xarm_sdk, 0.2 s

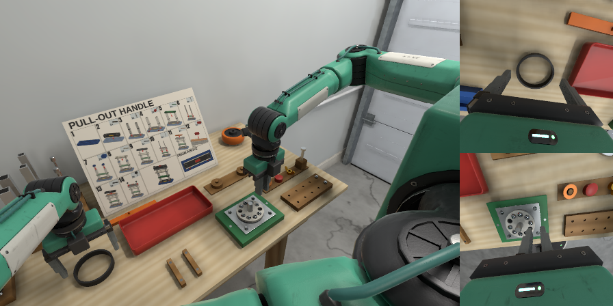R 461 1 97, 1 0 -100, 2 -100 0, 16. L 595 446 47, 0 -1 -100, -4 -100 1, 106. Base. Camera 103 403 598, 64 -51 -58, -64 -77 -2
right.set_servo_cartesian([461.3, 1.3, 96.6, 179.8, -0.4, 1.0])
right.set_gripper_position(126)
left.set_servo_cartesian([595.0, 445.7, 47.1, 179.4, -0.1, -2.4])
left.set_gripper_position(818)
base.move(0.0, 0.0, 0.0)

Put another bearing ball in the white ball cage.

right.set_servo_cartesian([456.5, -40.7, 88.9, 179.8, -0.3, -4.7])
right.set_gripper_position(138)
left.set_servo_cartesian([595.1, 445.5, 47.2, 179.4, -0.1, -2.4])
